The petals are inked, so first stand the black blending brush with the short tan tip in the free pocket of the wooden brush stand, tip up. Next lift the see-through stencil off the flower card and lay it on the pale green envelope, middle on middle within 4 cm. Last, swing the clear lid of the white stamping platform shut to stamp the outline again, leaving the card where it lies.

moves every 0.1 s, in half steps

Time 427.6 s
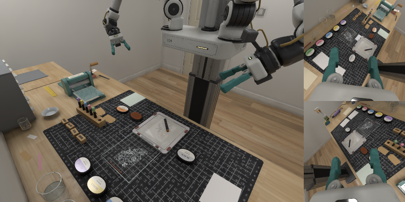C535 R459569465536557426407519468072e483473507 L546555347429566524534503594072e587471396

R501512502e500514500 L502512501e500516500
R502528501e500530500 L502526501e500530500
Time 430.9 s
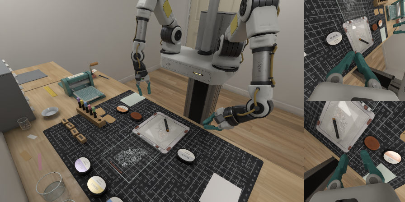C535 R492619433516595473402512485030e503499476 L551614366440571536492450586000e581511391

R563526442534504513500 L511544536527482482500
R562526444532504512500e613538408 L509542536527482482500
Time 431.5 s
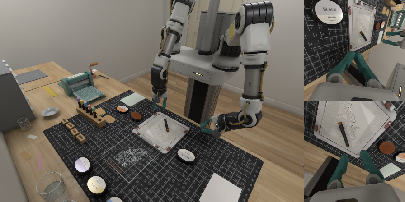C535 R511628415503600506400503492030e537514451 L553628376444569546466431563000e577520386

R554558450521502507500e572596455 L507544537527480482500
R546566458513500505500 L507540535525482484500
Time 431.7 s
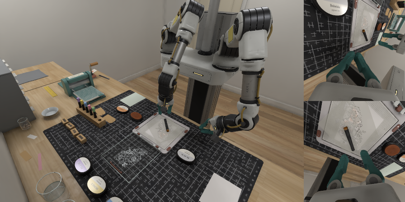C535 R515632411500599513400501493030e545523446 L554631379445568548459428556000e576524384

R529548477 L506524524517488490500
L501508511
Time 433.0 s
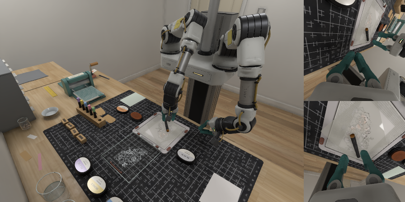C535 R520640406499599517400500493030e547530444 L555636383445567551451425546000e575527383

R498530508500502500500
R497560510500504500500
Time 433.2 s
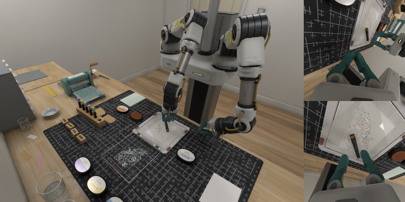C535 R520642406499599517400500493030e547532443 L555636383445567551451425546000e575527383

R497562510
R498546506
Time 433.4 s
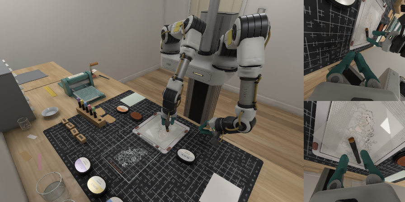C535 R520649407499598518400500494030e546537441 L555636383445567551451426546000e575527383

R499530504
R501522504
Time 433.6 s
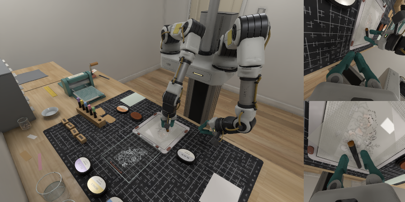C535 R520652407499598518400500494030e546540440 L555636383445567551451425546000e575527383

R499510502
hold
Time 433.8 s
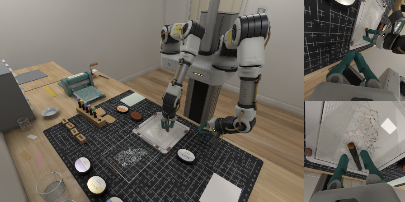C535 R520654407499598517400500494030e545541440 L555636383445567551451425546000e575527383

R499500502
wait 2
R501500502500500500490
R501500502500500500490
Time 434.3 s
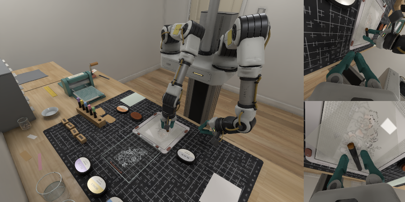C535 R520654407499598517400500494030e545541440 L555636383445567551451425546000e575527383

R501500502500500500490
hold
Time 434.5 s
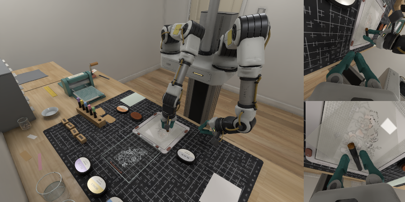C535 R520654407499598517400500494026e545541440 L555636383445567551451425546000e575527383

R499500502500500500490
R499498502500500500490
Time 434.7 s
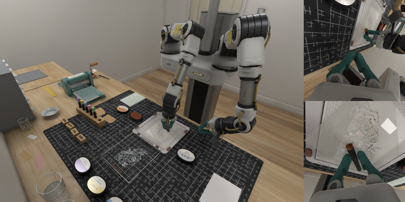C535 R520654407499598517400500494016e545541440 L555636383445567551451425546000e575527383

R499498504500500500492
R499498504500500500493
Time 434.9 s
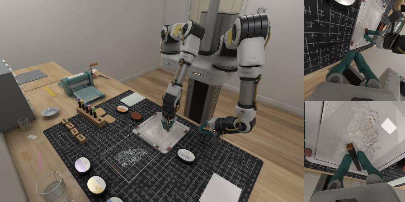C535 R520654407499598517400500494013e545541440 L555636383445567551451425546000e575527383

R499498502500500500493
R499498502500500500493
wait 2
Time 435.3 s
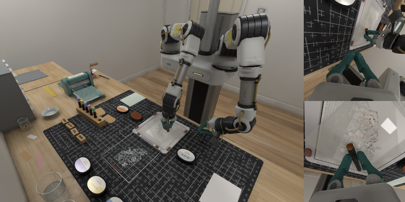C535 R520654407499598518400500494013e545541440 L555636383445567551451425546000e575527383

Re508506500
Re530518504
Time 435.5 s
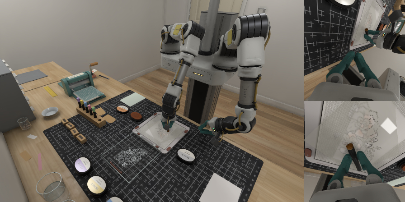C535 R519654407499598518400500494013e546541440 L555636383445567551451425546000e575527383

Re542526507
Re549532511
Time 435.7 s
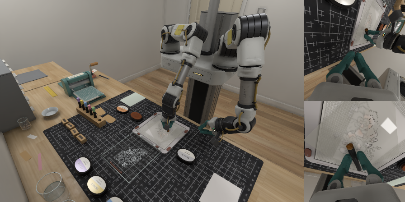C535 R519654407499598518400500494013e550544441 L555636383445567551451425546000e575527382

R499496504498502501500e545528512
R489482503491504504500e530498512
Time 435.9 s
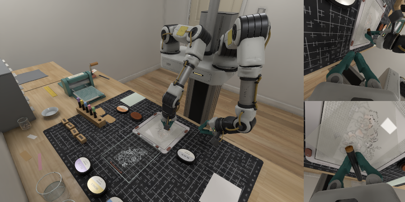C535 R519654407499598517400500495002e555546442 L555636383445567551451425546000e575527383

R476464506482506506500e513464512
R463444509476508506500e503440513
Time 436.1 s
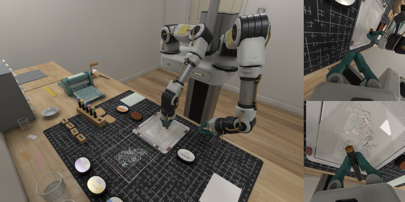C535 R517651408497599512400498497002e556543443 L555636383445567551451425546000e575527382

R451434512471510509500e494426517
R443434514468512512500
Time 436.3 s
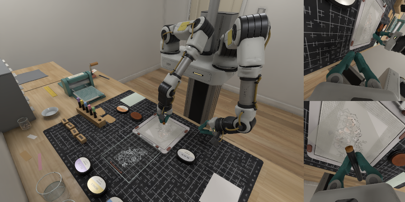C535 R513644408495600502400495501002e556536445 L555636383445567551451425546000e575527382

R438444515466514512500
R431462517464514511500
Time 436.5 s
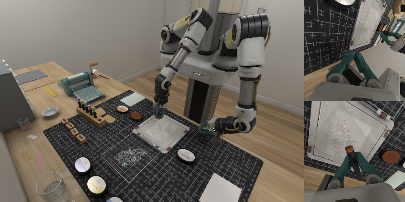C535 R506638410491599490401491506002e553528446 L555636383445567551451425546000e575527382

R427478518464514511500e435452504
R424488523466514512500e459484498
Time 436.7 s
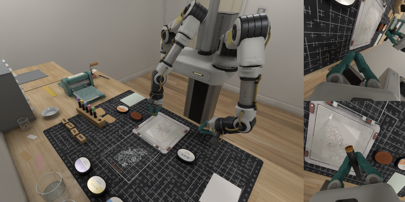C535 R499636411486596478401489513002e546522447 L555636383445567551451425546000e575527382

R424490523465514514500e499520489
R422490521465514514500e519544482
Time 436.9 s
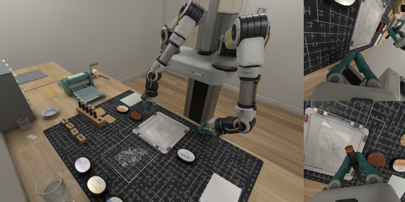C535 R491635414481593468403487519002e544523446 L555636383445567551451425546000e575527382

R421486517463514515500
R419486516461514515500
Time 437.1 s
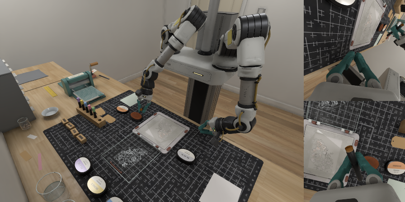C535 R483634415475587458405485526002e546529444 L555636383445567551451425546000e575527383

R421486517461514515500
R421488519462514513500
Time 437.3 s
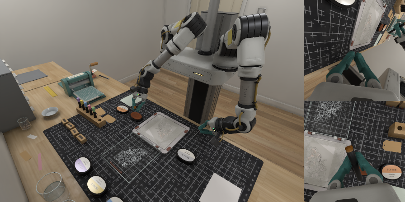C535 R475633417468580449407484533002e546535442 L555636383445567551451425546000e575527383

R422488521462512513500
R422486521462512513500
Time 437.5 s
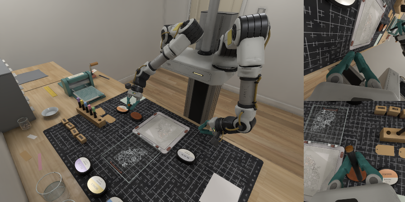C535 R467632419463571441409485539002e543541439 L555636383445567551451426546000e575527383

R423486519463514513500
R423488519462514513500
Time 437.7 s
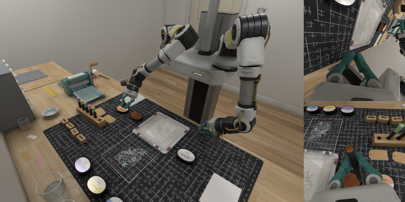C535 R459630421456562434412486546002e538546438 L555636383445567551451426546000e575527383

R425488520462512513500
R424488522462512513500
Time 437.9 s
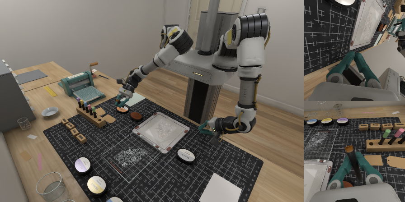C535 R451629423451551429415489551002e531551437 L555636383445567551451426546000e575527383

R425490520462512513500
R424494505464512511500
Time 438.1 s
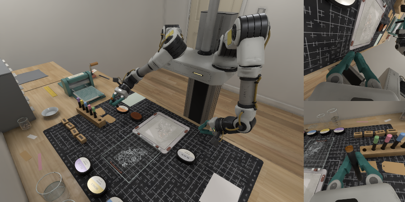C535 R443628425445539426418492556002e525556437 L555636383445567551451426546000e575527382

R426500489466512512500
R439508472473510509500
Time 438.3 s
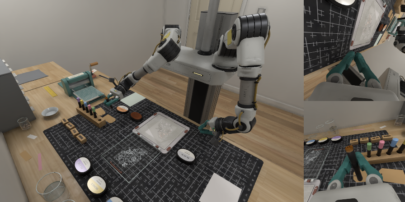C535 R435628424441528425421495561002e518560438 L555636383445567551451426546000e575527382

R456512464480508505500
R468510463487504503500
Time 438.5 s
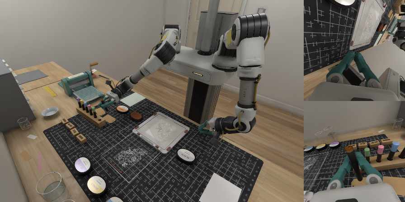C535 R430629420438521425423498564002e515563439 L555636383445567551451426546000e575527383

R481508470491502502500
R492506483494500500500
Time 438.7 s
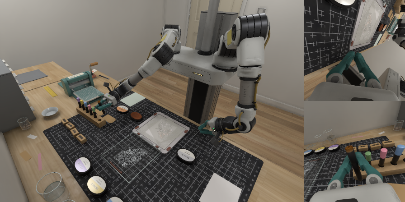C535 R427630417436518425424499564002e513565440 L555636383445567551451426546000e575527383

R500502494
hold
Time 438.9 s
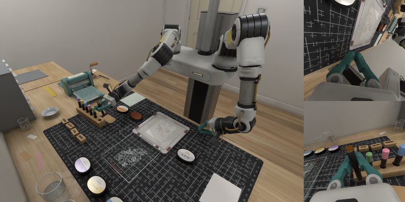C535 R427631417436517425424500565002e512565440 L555636383445567551451426546000e575527383

hold
hold
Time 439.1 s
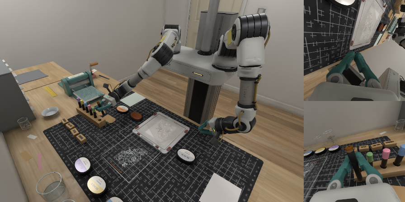C535 R427631416437517425423500564002e513565440 L555636383445567551451425546000e575527383

hold
R494500492494500507500
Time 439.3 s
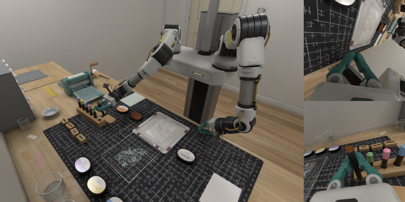C535 R427631416437517424423500564002e513565440 L555636383445567551451425546000e575527382

R488502484487500511500
R485504479482500514500
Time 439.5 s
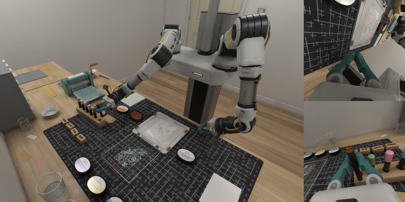C535 R426631414436512424423499564002e511568441 L555636383445567551451425546000e575527382

R486502482482500514500
R492500492489500510500
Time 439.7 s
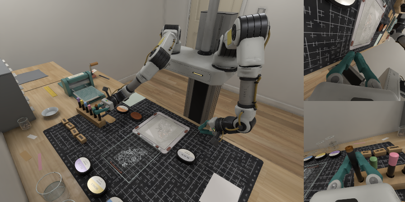C535 R424631412436502423423500564002e509571442 L555636383445567551451426546000e575527383

hold
R501498502
hold
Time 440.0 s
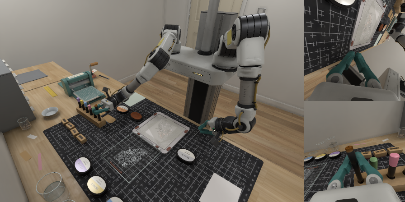C535 R424631412436501423423500564002e509572443 L555636383445567551451425546000e575527383

hold
R500502500
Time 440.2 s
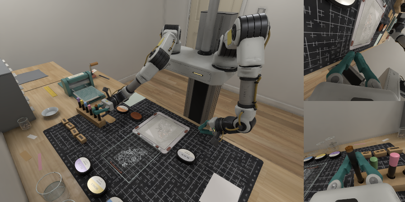C535 R424632412436501423423500564002e509572443 L555636383445567551451425546000e575527383

R500508500
R500512500
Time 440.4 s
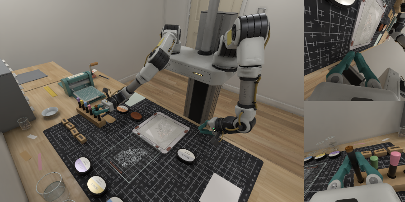C535 R424633412436501423423500564002e509572443 L555636383445567551451425546000e575527382

R501514502
R501520502
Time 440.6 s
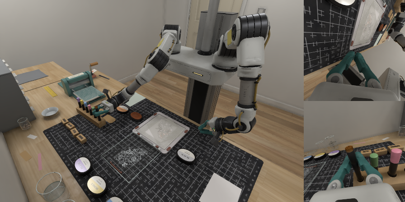C535 R424634412436501423423500564002e508574443 L555636383445567551451425546000e575527382

R501524502
R499524502
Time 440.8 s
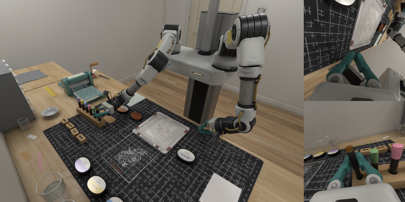C535 R424637411436501423423500564002e508576444 L555636383445567551451425546000e575527383

R499522502
R501516502
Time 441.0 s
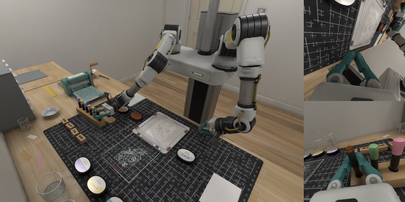C535 R424639411436501423423500564002e507577445 L555636383445567551451426546000e575527383

R501512502
hold
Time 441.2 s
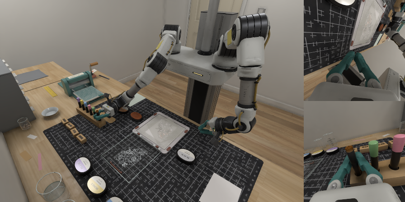C535 R424641411436501423423500564002e507579446 L555636383445567551451426546000e575527383

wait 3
R501500504500500500517
hold
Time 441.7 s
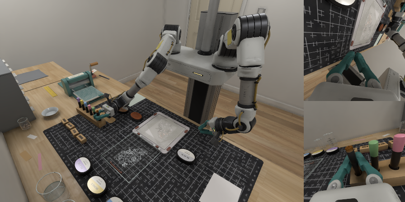C535 R424641411436501423423500564002e506579446 L555636383445567551451425546000e575527382

hold
hold
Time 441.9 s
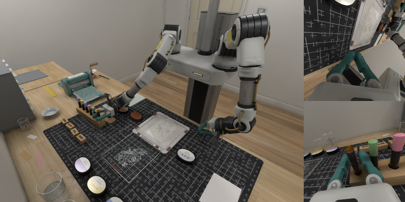C535 R424641412436501423423500564023e506579446 L555636383445567551451425546000e575527382

hold
hold
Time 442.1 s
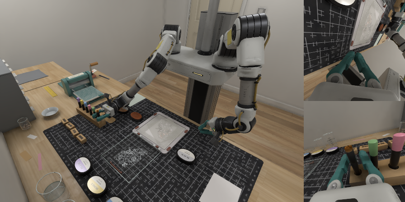C535 R424641412436501423423500564023e506579446 L555636383445567551451425546000e575527382

hold
hold
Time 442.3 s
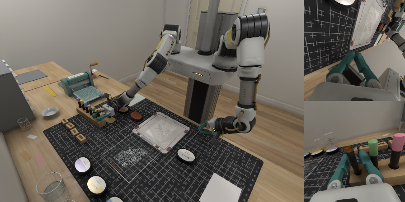C535 R424641412436501423423499564023e506579446 L555636383445567551451425546000e575527382

R515492521
R533486540
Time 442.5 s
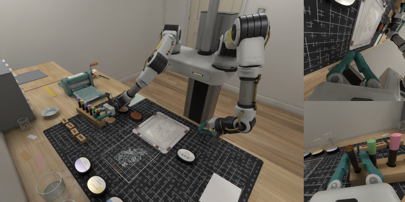C535 R426640414436501423423500564023e507578445 L555636383445567551451426546000e575527383

R552474553501500498500e526470480
R563462554500498494500
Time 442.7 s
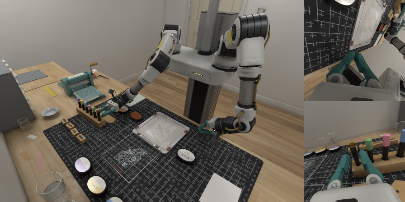C535 R430638418436502424424500564023e510576443 L555636383445567551451425546000e575527382

R572442542502496484500
R574432524502494476500
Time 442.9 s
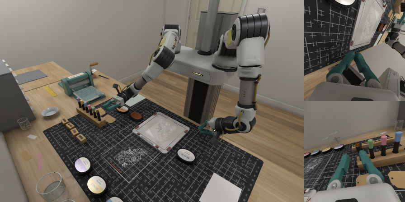C535 R439631423437508423423504563023e515569440 L555636383445567551451425546000e575527382

R574446511504494468500
R571470504505494464500
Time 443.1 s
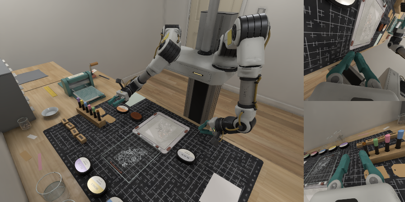C535 R446627424440517422423513562023e520560438 L555636383445567551451425546000e575527382

R566494501506492462500
R562506500506492460500
